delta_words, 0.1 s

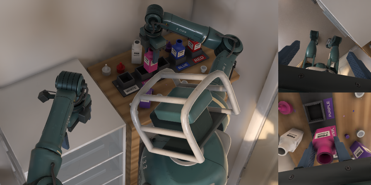R 86 1220 1210, 1 100 0, 56 -1 -83, 41. L -152 1061 741, 0 100 0, 45 0 89, 110. Base. Camera 1336, 2 77 64, 100 -3 0

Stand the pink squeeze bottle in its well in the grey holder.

R left 16 down 1 away 2 cw 2 close 5 L right 0 B500500500
